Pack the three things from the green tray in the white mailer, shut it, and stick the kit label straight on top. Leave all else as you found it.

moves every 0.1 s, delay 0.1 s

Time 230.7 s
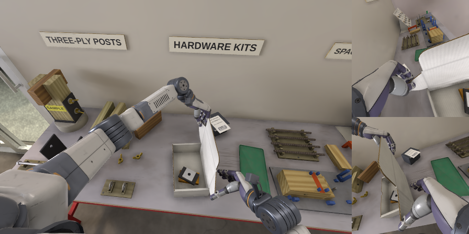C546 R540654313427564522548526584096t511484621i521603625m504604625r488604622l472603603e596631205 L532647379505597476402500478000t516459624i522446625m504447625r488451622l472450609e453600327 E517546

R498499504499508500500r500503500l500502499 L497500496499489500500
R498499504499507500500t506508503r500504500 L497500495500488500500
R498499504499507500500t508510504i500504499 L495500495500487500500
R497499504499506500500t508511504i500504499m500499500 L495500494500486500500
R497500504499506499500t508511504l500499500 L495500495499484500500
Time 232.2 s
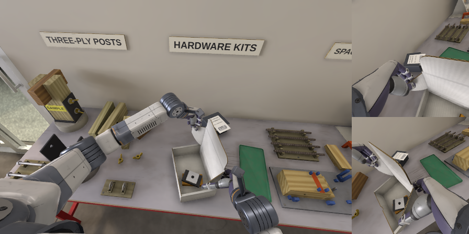C546 R537654317436566539570530565093t514493624i521601625m504601625r488601622l472598605e575639205 L526647374522597487449500414000t516459624i522447625m504447625r488451622l472450609e432613316 E517546

R499500505500502501500t502502500i500498500r500496500l500498501 L497501492500480500500e503510492
R499500505500502502500i500499500m500499500r500499500l501500500 L498501493499483500500
R499501504500502502500 L499501495499486500500
R500501504500502501500e500500502 L500501496500488500500
R500501503500502501500t503502501i500499500m500499500l499500500 L500501495500489500500
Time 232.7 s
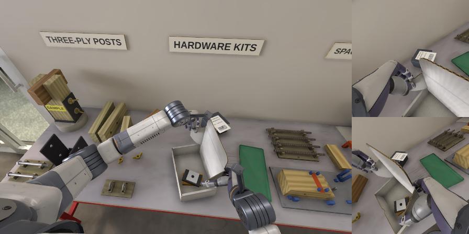C546 R536654319435564541571531563092t514493624i521600625m504600625r488600622l472600605e573639207 L524646371525597494478500402000t516459624i522447625m503447625r488451621l472450609e434617312 E517546

R500500503l500499500 L500501495500490500500
R500500503500501501500t503503501 L500501495500489500500
R500500503500501501500 L500501495500489500500
R500501503501501501500t502503501r500499500l500498501 L500501495499489500500
R500501503501502502500 L500500495499487500500
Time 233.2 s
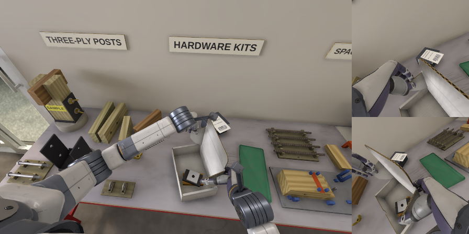C546 R536654321435563543572532561090t515494624i521599625m504600625r488600622l472599605e573640208 L524646369526597500497501400000t516459624i522446625m503448625r488452621l472450609e437620309 E517546

R499501503i500499500m500499500 L501500494500484500500t501475488m502509495r500502499
R499500503500501501500t501503500 L501500493500484500500
R500500502500501501500t500501500r500496500l500499501 L502501493500485500500
R500501502t500505501i500496501m500499500r500494500l500498501 L502500495500487500500e514503498
Rt500508501i500495501m500498500 L502500496500489501500e512502500
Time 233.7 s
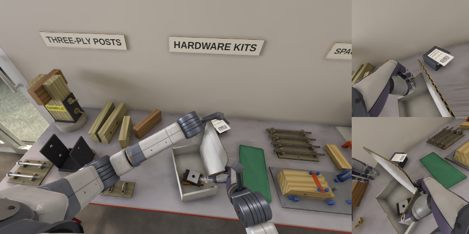C546 R536654322435561545573533560088t515496625i521599625m504599625r488599622l472597606e571640208 L524647366525597506522500403000t516459624i522446625m504447625r488452621l472450609e444624306 E517546

Rt500506501i500496501l500498501 L501500497500493501500e508501500
Rr500498500l500499501 L501500499500497500500
Rt499501500i500497500
Rt499500500i500498500
R499500500t500499500
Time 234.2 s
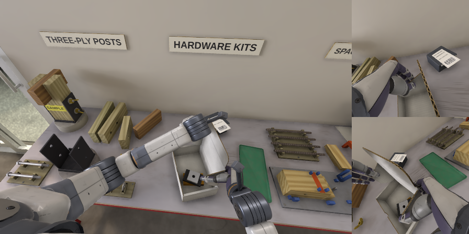C546 R536654322435561546573533560084t515498625i521598625m504597625r488593622l472594607e571640208 L525646365524597509533501406000t516459624i522446625m504447625r488452621l472450609e447624306 E517546

hold
Rm500501500 L500500500
Ri500499500
R500500501500499499500t500501500 L497502500500500498500
R502501503502495495500t500501500i500499500m500499500 L490504499501502492500
